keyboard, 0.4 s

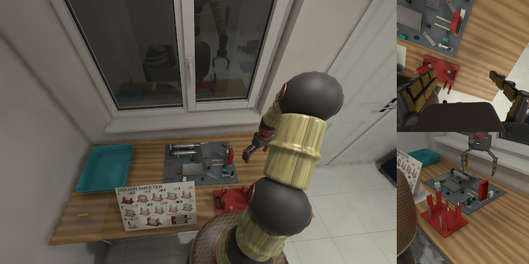R 331 793 526, 0 100 0, 89 0 46, 132. Base. Camera 1089, 0 74 67, 100 0 0

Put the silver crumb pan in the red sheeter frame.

> a1 r4 s7 B -27 20 0.0
